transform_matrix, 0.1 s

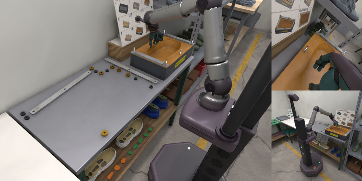R 551 -243 962, 3 -2 -100, 2 -100 2, 40, tips 15 19 124, 24 74 125, 6 74 125, -10 40 66, -21 39 59. Base. Camera 0 777 1509, 42 -65 -64, -81 -59 7
matrix: 0.999 0.020 0.031 0.551 0.021 -1.000 -0.017 -0.243 0.031 0.018 -0.999 0.962; gripper: 0.040; thumb: 0.015 0.019 0.124; index: 0.024 0.074 0.125; middle: 0.006 0.074 0.125; ring: -0.010 0.040 0.066; little: -0.021 0.039 0.059
base: 0.000 0.000 0.000

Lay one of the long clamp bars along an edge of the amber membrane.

matrix: 0.999 0.021 0.024 0.566 0.021 -1.000 -0.016 -0.176 0.024 0.016 -1.000 0.964; thumb: 0.015 0.020 0.124; index: 0.024 0.075 0.125; middle: 0.006 0.075 0.125
